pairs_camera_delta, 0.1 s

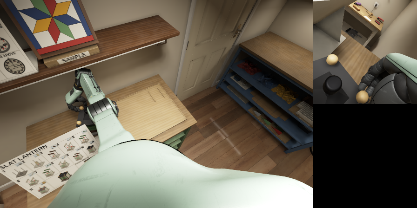R -507 22 882, 0 55 84, -89 39 -26, 25, tips 20 34 149, 31 78 150, 9 79 150, -13 48 80. Base. Camera 936, 0 -55 -83

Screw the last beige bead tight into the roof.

position x=+0 y=+0 z=-1 rotation rx=-0.2 ry=-0.3 rz=-0.5 grip=-1 thumb thumb_x=+0 thumb_y=+0 thumb_z=+0 index index_x=+0 index_y=+0 index_z=+0 middle middle_x=+0 middle_y=+0 middle_z=+0 ring ring_x=+0 ring_y=+0 ring_z=+0 | base forward=+0 left=+0 turn_left=+0.0
